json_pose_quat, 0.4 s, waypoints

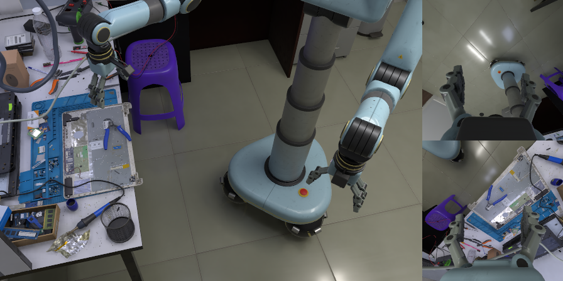R 522 -453 240, -1 1 -100, 100 2 -1, 104. L 501 241 241, 0 0 -100, 0 -100 0, 104. Camera 1095 236 1117, -52 -31 -80, -52 85 1
{"right": {"position": [0.522, -0.453, 0.240], "rotation": [0.006, -0.700, -0.714, 0.000], "gripper": 0.104}, "left": {"position": [0.501, 0.241, 0.241], "rotation": [0.000, -1.000, -0.001, 0.000], "gripper": 0.104}}

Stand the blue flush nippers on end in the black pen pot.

{"right": {"position": [0.548, -0.455, 0.241], "rotation": [-0.001, -0.845, -0.535, -0.002]}}
